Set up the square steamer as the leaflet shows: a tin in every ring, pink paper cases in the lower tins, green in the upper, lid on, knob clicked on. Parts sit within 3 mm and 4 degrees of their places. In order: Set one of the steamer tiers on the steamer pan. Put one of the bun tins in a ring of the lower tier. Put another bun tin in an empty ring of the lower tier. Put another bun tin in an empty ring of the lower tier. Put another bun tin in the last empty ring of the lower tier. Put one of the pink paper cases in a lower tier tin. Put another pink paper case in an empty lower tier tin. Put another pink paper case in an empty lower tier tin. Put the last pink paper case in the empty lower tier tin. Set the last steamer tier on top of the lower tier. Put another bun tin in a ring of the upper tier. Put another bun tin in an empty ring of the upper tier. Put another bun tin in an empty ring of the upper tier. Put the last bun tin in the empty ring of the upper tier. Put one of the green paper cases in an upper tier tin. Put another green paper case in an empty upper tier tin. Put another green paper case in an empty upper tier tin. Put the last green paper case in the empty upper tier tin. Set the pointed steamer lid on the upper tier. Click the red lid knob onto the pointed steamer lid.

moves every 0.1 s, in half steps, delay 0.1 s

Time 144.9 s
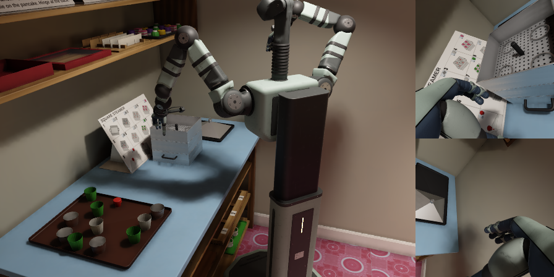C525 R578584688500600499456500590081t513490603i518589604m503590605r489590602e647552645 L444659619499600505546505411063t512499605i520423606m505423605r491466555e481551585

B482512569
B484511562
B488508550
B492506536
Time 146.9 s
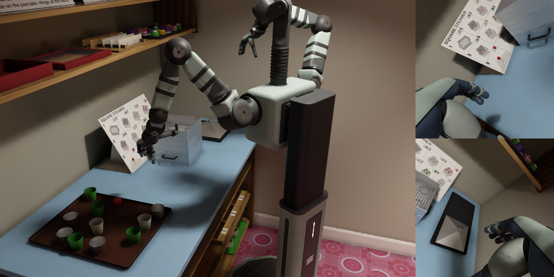C525 R547584672500600499434500575081t513490603i518589604m503590605r489590602e626552650 L439668560498600504562504421063t512499605i520423606m505423605r491466555e472559537

L526572418496520499500
L525568420496520499500
L525568422496520499500
L522562431498518499500
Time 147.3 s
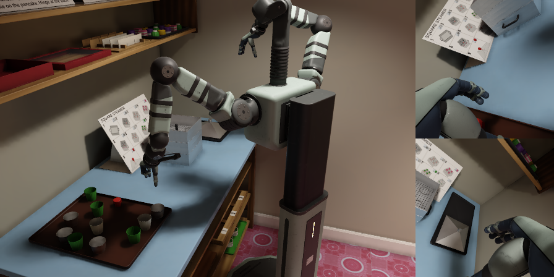C525 R547584672500600500434500575081t513490603i518589604m503590605r489590602e625552650 L444681545499600502552502414063t512499605i520423606m505423605r491466555e466569526

L519554443498514499500
L512542464498508499500
L506528485
L503514497
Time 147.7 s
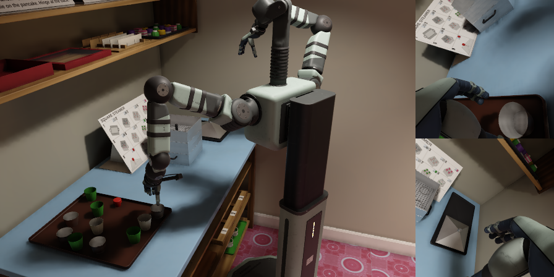C525 R547584672500600500434500575081t513490603i518589604m503590605r489590602e625552650 L447693533500600500543500410063t512499605i520423606m505423605r491466555e462580517

hold
hold
hold
L506506502
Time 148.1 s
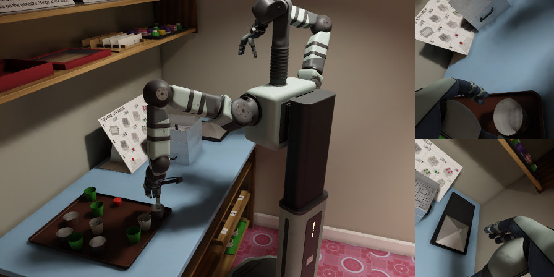C525 R547584672500600499434500575081t513490603i518589604m503590605r489590602e625552650 L447695533500600500542500409063t512499605i520423606m505423605r491466555e461582516

L509514505
L511520505
L509520505
L505526504
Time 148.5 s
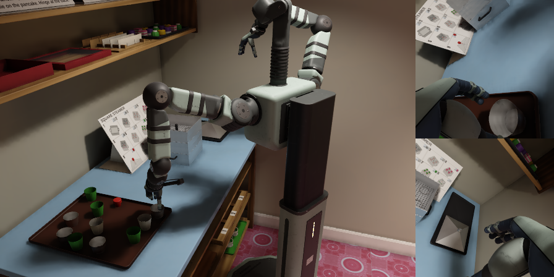C525 R547584672500600500434500575081t513490603i518589604m503590605r489590602e625552650 L448698534500600500543500410063t512499605i520423606m505423605r491466555e460586514

L504530501t500499500m500502500
L504524501t500496500i500503499m500505500
L502514499m500505500
L502506501t500496500i500503500m500505500
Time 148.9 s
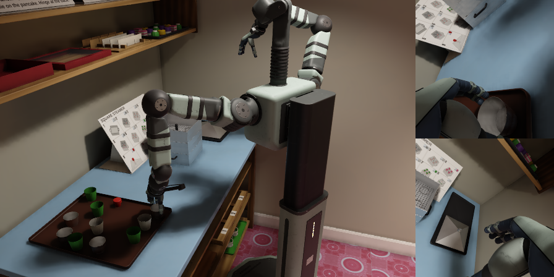C525 R547584672500600500434500575081t513490603i518589604m503590605r489590602e625552650 L449703534500600500543500410061t512497605i520424606m505425605r491466555e460590512

Lt500496500i500505500
Lt500498500i500502500m500501500
Lt500494500i500504500m500503500r500500499
Lt500498500i500501500m500501500r500500501
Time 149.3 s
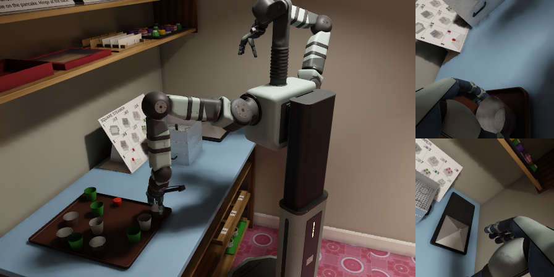C525 R547584672500600500434500575081t513490603i518589604m503590605r489590602e625552650 L449704534500600500543500410049t512492605i520429605m505430605r491466555e460590512

L502494499t500497500i500503500m500502500r500501500
L502476499t501493499i500504500m500504499r500500498
L501454502t501490499i500505500m500506499
L501428511t500493500i500503500m500504500r500500497
L503412526t500494500i500504500m500505500r500500498
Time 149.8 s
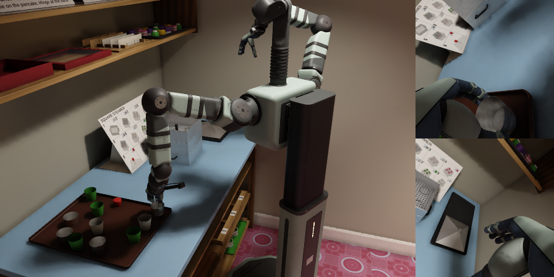C525 R547584672500600500434500575081t513490603i518589604m503590605r489590602e625552650 L449699534500600500543500410047t513490604i520431605m505431605r491466553e460586514

L505422556t500496500i500503500m500504500r500500498e522424554
L503444582t500497500i500502500m500503500r500499498
L503456597i500501500r500499499
L502462601t500498500
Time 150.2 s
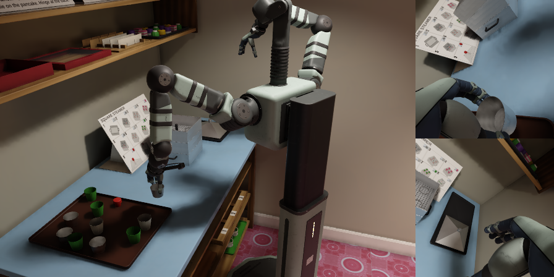C525 R547584672500600500434500575081t513490603i518589604m503590605r489590602e625552650 L449684545500600500543500410047t513491605i520432605m505431606r491466551e464572525

L504462603m500502500r500500502
L504462603
L504462603t500498500r500501502
L504462603i499500500
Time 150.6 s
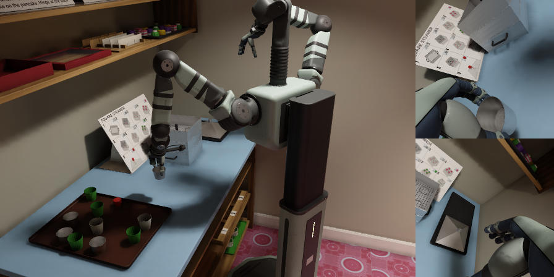C525 R547584672500600500434500575081t513490603i518589604m503590605r489590602e625552650 L449676569500600500543500409048t513492605i520432605m505431606r491465552e470561544

L504462603r500500501
L504462603t500498500m500501499r500500501
L504462603501500502500
L502462601i501501500r500500501
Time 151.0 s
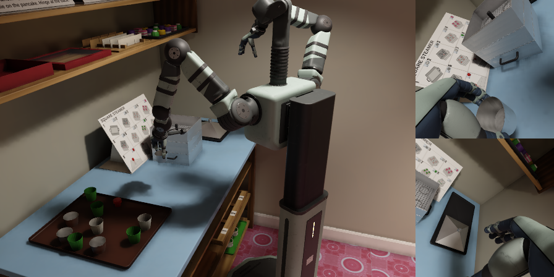C525 R547584672500600500434500575081t513490603i518589604m503590605r489590602e626552650 L449668591500600499542499409048t513492605i519431605m505431605r491466553e479555560

L502462601502500501500
L504462603
L504464603
L502466602
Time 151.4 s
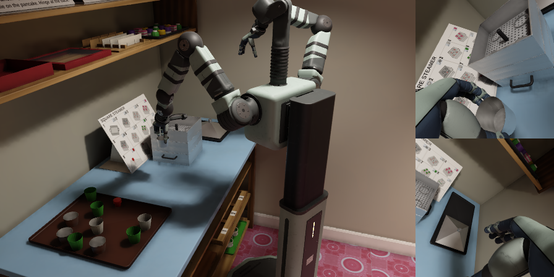C525 R548584672500600500434500575081t513490603i518589604m503590605r489590602e626552650 L449662610500600500542500409048t513492605i520431605m505431605r491466554e487554570

L502472602
L504478603
L503486605
L501492604
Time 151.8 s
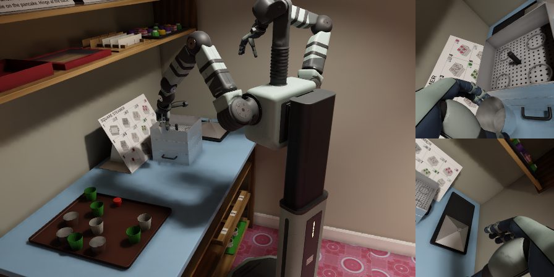C525 R548584672500600500434500575081t513490603i518589604m503590605r489590602e626552650 L449656635500600500542500409048t513492605i520431605m505431605r491466554e494557582

L502498607
L502498607
L502498607502500501500
L503498605
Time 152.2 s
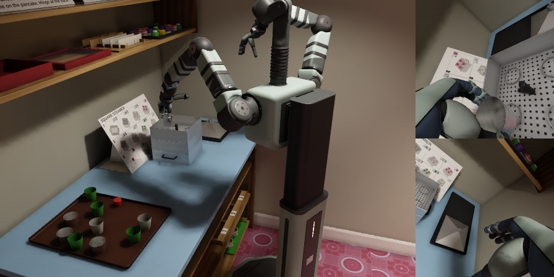C525 R548584672500600500434500575081t513490603i518589604m503590605r489590602e626552650 L449655655500600499543499410048t513492605i520431605m505431605r491466554e495563590

L504506603
L501514596
L502538565
L500556529
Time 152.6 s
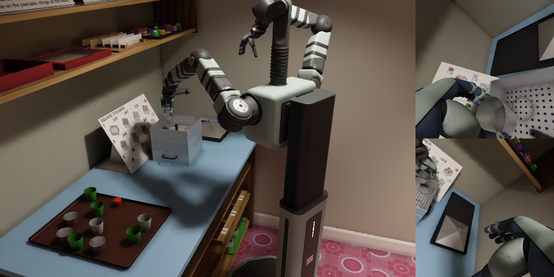C525 R548584673500600499434500575081t513490603i518589604m503590605r489590602e626552650 L449658679500600499542499409048t513492605i520431605m505431605r491466554e492580601

L499552504
L499534498
L499514496
L501504496
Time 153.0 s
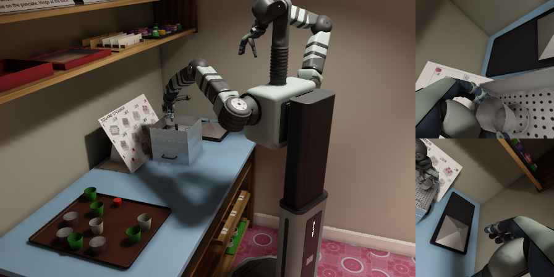C525 R548584672500600499434500575081t513490603i518589604m503590605r489590602e626552650 L449667681500600500543500410048t513492605i520431605m505431605r491466554e491585603

hold
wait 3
L499498496
hold
L499498496
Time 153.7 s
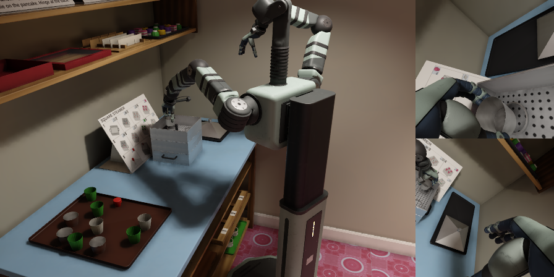C525 R548584672500600499434500575081t513490603i518589604m503590605r489590602e626552650 L449668681500600500543500410048t513492605i520431605m505431605r491466554e491586603

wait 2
L507510504
L514520510
L514524508
L506520502t500499500m500501500
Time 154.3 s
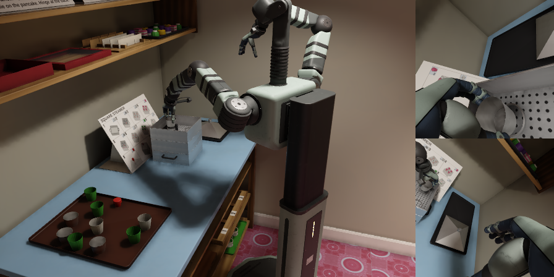C525 R548584672500600499434500575081t513490603i518589604m503590605r489590602e626552650 L450670682500600500542500409048t513492605i520431605m505431605r491466554e491588604

L501512498i499500500
L499506496t500501500i500499500m500499500
hold
Lt500501500i500499500m500499500
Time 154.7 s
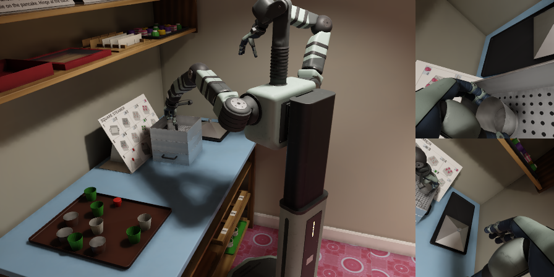C525 R548584672500600499434500575081t513490603i518589604m503590605r489590602e626552650 L451673683500600500543500410050t512493605i520431605m505430605r491466554e491590605

Lt500502500i500498500m500498500
Lt500504500i500496500m500497500
Li500495500m500496500
Lt500502500r500500501
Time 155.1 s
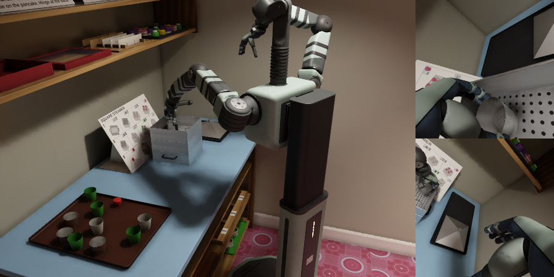C525 R548584672500600499434500575081t513490603i518589604m503590605r489590602e626552650 L451673683500600500543500410054t512495605i520429605m505428605r491466554e491590605

L499496496m500497500
L501480496t500502500i500497500m500497500
L501462498
L501450498
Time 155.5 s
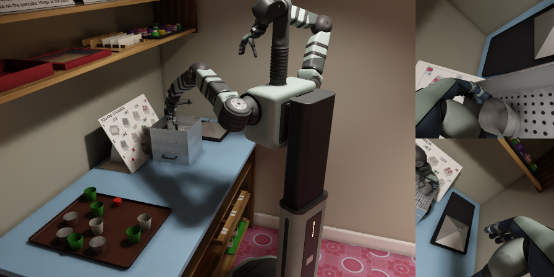C525 R548584673500600499434500575081t513490603i518589604m503590605r489590602e626552650 L450670683500600500543500410062t512498605i520423606m505424605r491466555e492588605

L501446496m500499500
L501452496
L501464496
L499480496
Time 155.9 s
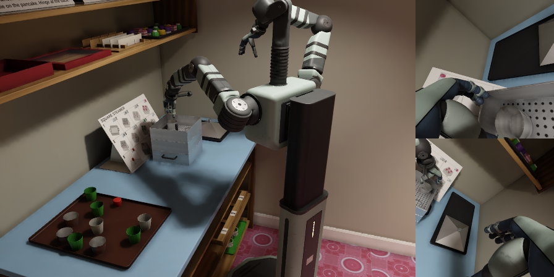C525 R548584672500600499434500575081t513490603i518589604m503590605r489590602e626552650 L451660683500600500543500410063t512498605i520423606m505423605r491466555e493582603

hold
hold
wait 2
L501500498
L500502500e490510499
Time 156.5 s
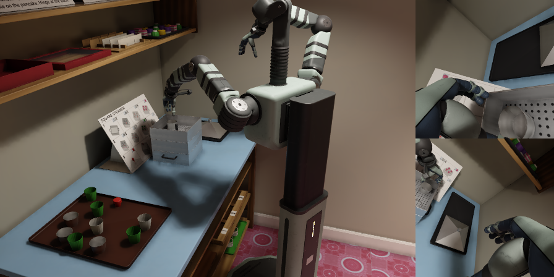C525 R548584672500600499434500575081t513490603i518589604m503590605r489590602e626552650 L450660683500600500543500410063t512498605i520423606m505423605r491466555e493582603

L499504502502500501500e479510494
L500504500e470508487
Le467510486
L502498494e467510484
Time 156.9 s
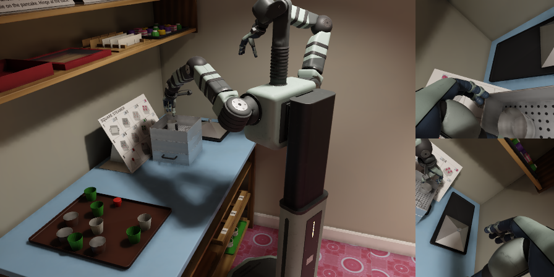C525 R548584673500600499434500575081t513490603i518589604m503590605r489590602e626552650 L450661684500600501542501409063t512498605i520423606m505423605r491466555e488583600

L500494492e469508485
L500492492498500499500e476508489
L500494492e487508496
Le494508500
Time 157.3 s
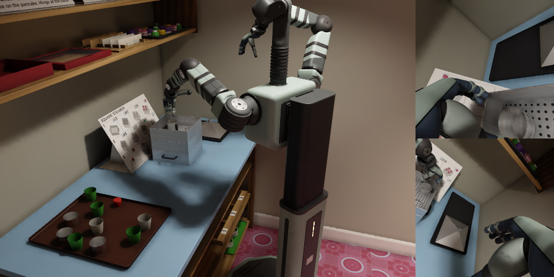C525 R548584672500600500434500575081t513490603i518589604m503590605r489590602e626552650 L450659683500600500542500409063t512498605i520423606m505423605r491466555e483583597

hold
hold
hold
L487498471500496500500
L472498444500492500500
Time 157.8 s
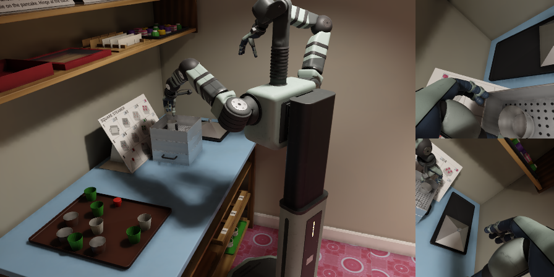C525 R548584672500600499434500575081t513490603i518589604m503590605r489590602e626552650 L450660682500600500543500410063t512498605i520423606m505423605r491466555e482582596

L457496419500488500500
L451498405500484500500
L445498397500482500500
L445500397500484500500
